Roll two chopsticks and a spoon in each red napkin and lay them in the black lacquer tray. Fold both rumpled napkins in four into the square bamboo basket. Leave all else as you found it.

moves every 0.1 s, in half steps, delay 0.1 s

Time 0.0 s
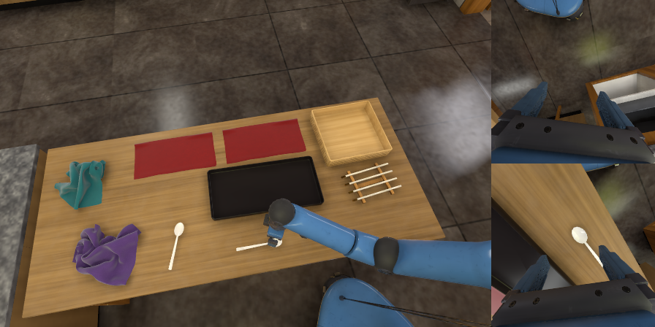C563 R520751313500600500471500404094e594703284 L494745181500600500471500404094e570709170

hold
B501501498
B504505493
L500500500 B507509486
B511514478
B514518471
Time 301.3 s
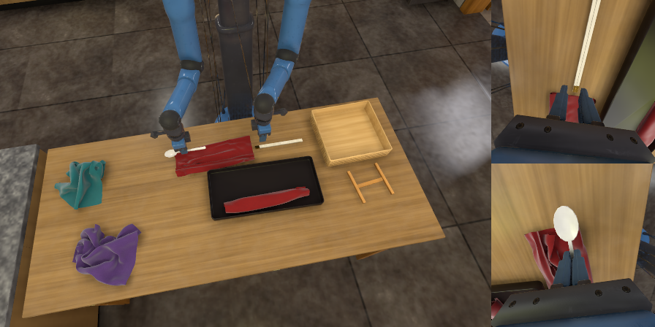C563 R421765402501600500479500598007e435717478 L510759417499600500519500402023e537715491

R418498479500502502500
R416498479
R416500481
R418500481
R418498481
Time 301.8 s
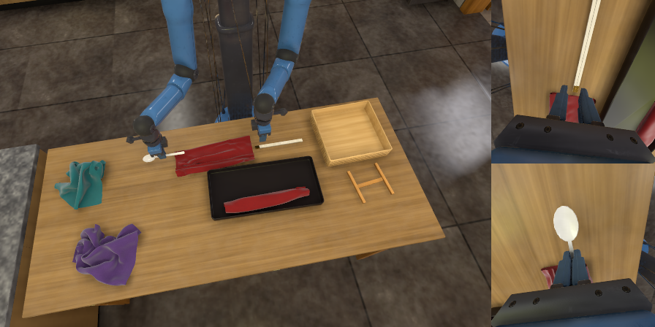C563 R398765396501600500480500598007e429715468 L510760417499600500519500402023e537715491

R418498481
R422500481
R438504485500502500500
R456510490
R476516494
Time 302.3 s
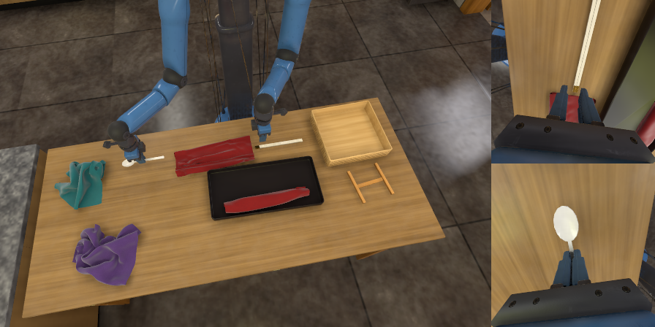C563 R378766391501600500481500598007e420711458 L510760417499600500519500402023e537715491

R492520498
R498524500
R500524500
R500524500
R500522500
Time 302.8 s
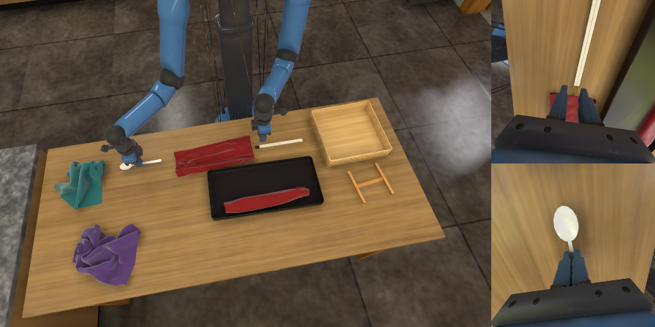C563 R376772391501600500481500598007e419711458 L510760417499600500519500402023e537715491

R500516500
R500510500
hold
hold
R502502500500500502514
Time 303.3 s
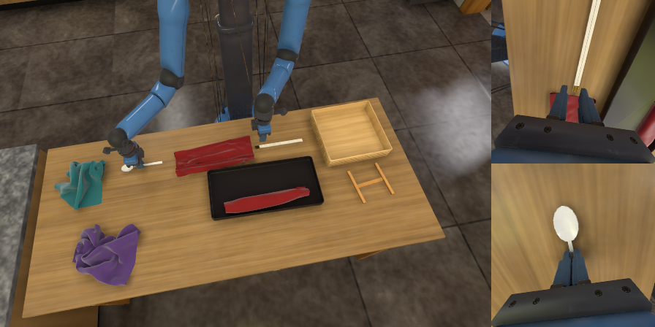C563 R376775391501600500481500598007e419711457 L510759417499600500519500402023e537715490

L500500500
R502502500500500500500
hold
hold
hold
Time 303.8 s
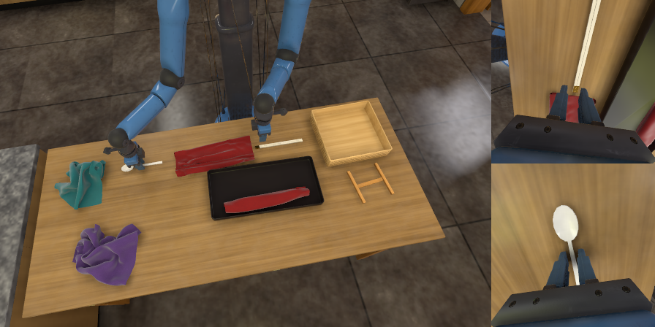C563 R376775391500600500481500598021e419711458 L510760417499600500519500402023e537715491

hold
hold
R500490502 L492504504500498500509
R500480502 L482508508
R502470502 L470514514500496498500
R508464502 L462518516500494498500
